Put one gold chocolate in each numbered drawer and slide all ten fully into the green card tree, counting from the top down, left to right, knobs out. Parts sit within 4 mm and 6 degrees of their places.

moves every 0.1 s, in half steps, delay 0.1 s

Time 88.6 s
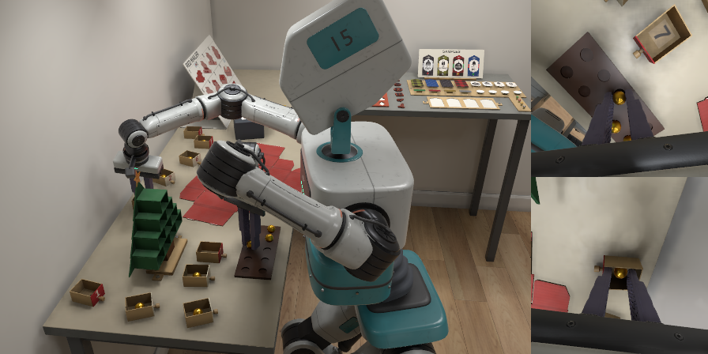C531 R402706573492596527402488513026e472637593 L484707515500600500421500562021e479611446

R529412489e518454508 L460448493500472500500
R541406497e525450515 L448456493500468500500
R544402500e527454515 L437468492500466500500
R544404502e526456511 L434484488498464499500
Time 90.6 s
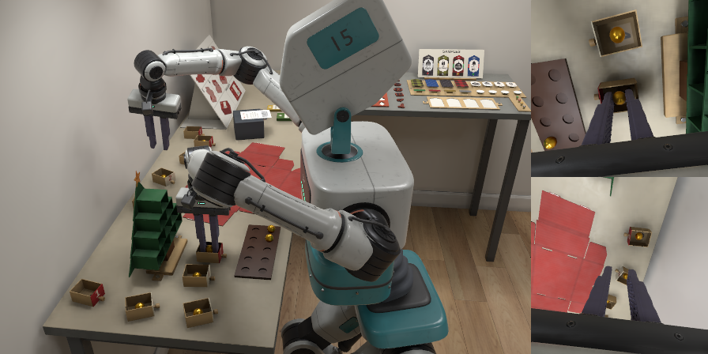C531 R420661571492596527402488513026e485612596 L457708510500600500401500514021e477614443

hold
hold
hold
hold
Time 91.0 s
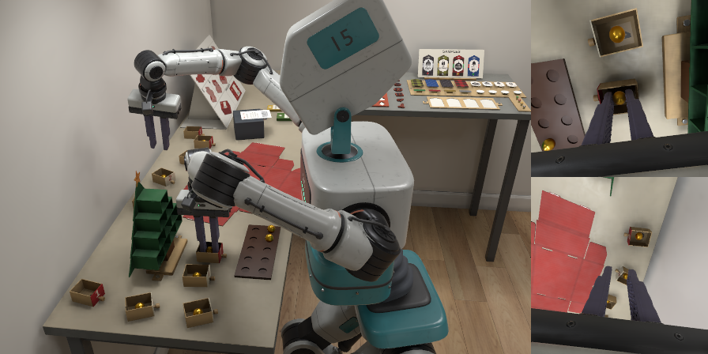C531 R420661571492596527402488513026e485612597 L457709510500600500401500514024e477614443

hold
L500498500
L500484500
L501464498
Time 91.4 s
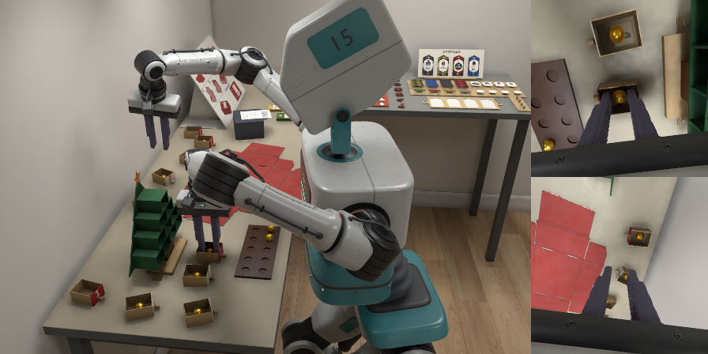C531 R420661571492596527402488513026e485612597 L457708510500600500401500514028e477614443

L508450484
L515444461
L529448434
L540456414e538460412
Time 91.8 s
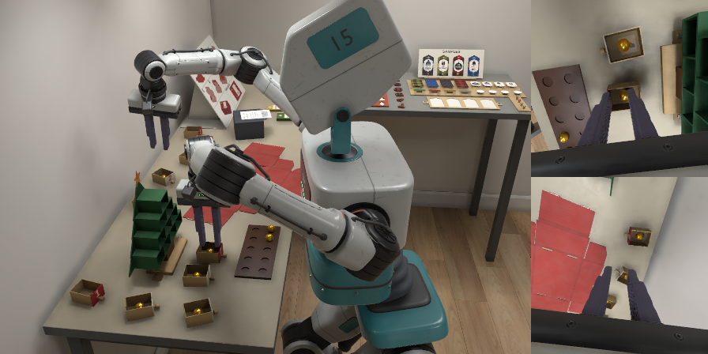C531 R420661571492596527402488513026e485612597 L460698505500600500401500514028e479609437

L548464407
L553466406
L548466407498500499500
L543468411
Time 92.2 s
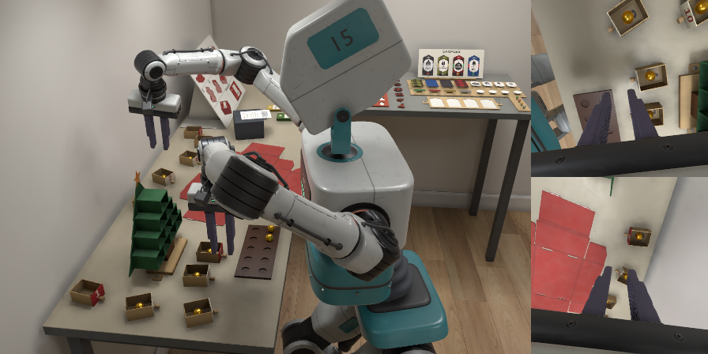C531 R420661571492596527402488513026e485612596 L470689485499600501401499514028e489602417

L532474431
L520482454e531498458
L508492477
hold
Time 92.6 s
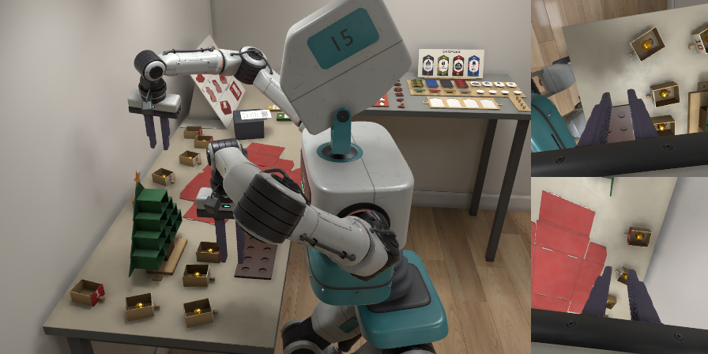C531 R420661571492596527402488513026e485612596 L476684471499600501401499514028e498602401

hold
hold
hold
B495500494
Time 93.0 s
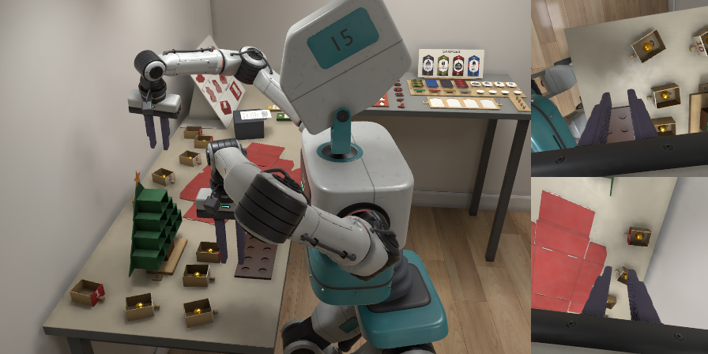C531 R420661571492596527402488513026e485612597 L476684471500600500401500514028e499602401

B487500484
B477501472
B469501461
B461502451
